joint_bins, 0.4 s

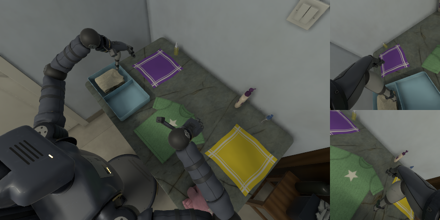R joints 86 52 -65 126 66 -96 67, 486 -182 195, 0 0 -100, 100 0 0, 96, tips 15 -12 123, 21 106 124, 4 106 125, -13 107 122, -28 104 102. L joints 91 55 -56 103 72 -98 40, 553 288 289, 0 0 -100, -100 0 0, 96, tips 15 12 123, 21 -106 124, 4 -106 125, -13 -107 122, -28 -104 102. Torso joints 542. Base. Camera 258 -254 876, 32 30 -90, 65 -76 -2

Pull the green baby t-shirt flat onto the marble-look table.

128 127 128 128 128 128 128 255 128 128 128 128 128 128 128 128 128 128 128 128 128 128 128 128 129 128 128 128 128 128 255 128 128 128 128 128 128 128 128 128 128 128 128 128 128 128 128 131 128 101
